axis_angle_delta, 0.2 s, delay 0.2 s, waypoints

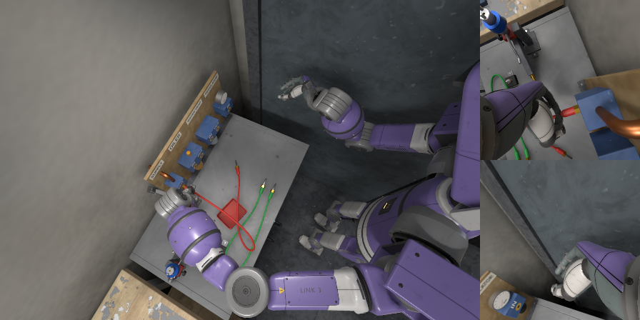R 497 -121 284, 71 31 -63, 26 -95 -18, 21, tips 15 29 124, 21 65 125, 4 65 125, -12 66 122. L 570 311 142, 33 -69 -64, 25 -59 77, 0, tips 17 -41 106, 18 -57 108, 6 -45 62, -10 -43 56. Base. Camera 261 313 971, 28 -21 -94, -78 -62 -9

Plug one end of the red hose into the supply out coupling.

right position: 0.0 0.0 0.1; thumb: 0.0 0.0 0.0; index: 0.0 0.0 0.0; middle: 0.0 0.1 0.0; ring: 0.0 0.0 0.0
left position: 0.1 0.3 0.0; rotation: 0.51 0.59 0.63 0.2; gripper: 0.0; thumb: 0.3 -1.3 -1.1; index: 0.4 1.7 -1.3; middle: 0.0 0.1 0.4; ring: 0.0 0.1 0.3
base: -0.1 0.0 0.0
